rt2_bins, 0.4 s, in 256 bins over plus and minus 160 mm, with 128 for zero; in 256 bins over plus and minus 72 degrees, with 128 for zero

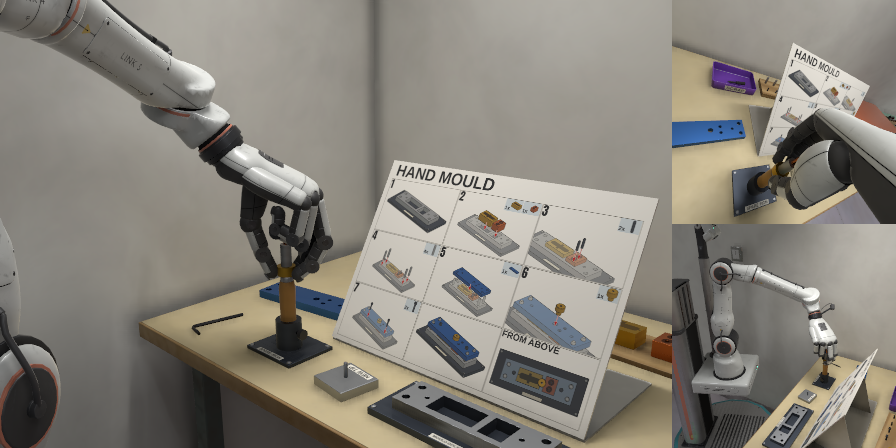R 557 -59 135, 2 1 -100, 46 -89 0, 18, tips 24 46 177, 34 85 178, 9 85 178, -14 60 80, -31 59 72. Base. Camera -320 -501 466, 89 37 -26, 37 -93 -2

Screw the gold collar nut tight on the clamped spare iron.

0 128 128 128 128 128 49 249 128 128 128 128 128 128 128 128 128 128 128 128 128 128 128 128 128 128
